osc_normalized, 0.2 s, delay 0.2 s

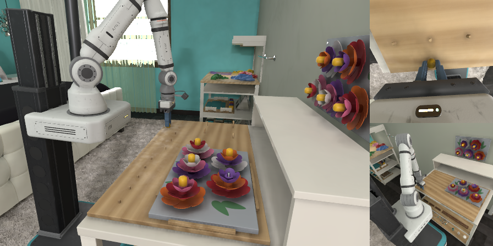R 391 209 793, -1 1 -100, -4 -100 -1, 20. Base. Camera 647 -823 1148, -16 94 -32, 99 17 1

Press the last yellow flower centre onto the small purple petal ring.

[0.003, -0.002, -0.003, 0.000, 0.000, 0.000, 0.84, 0.000, 0.000, 0.000]
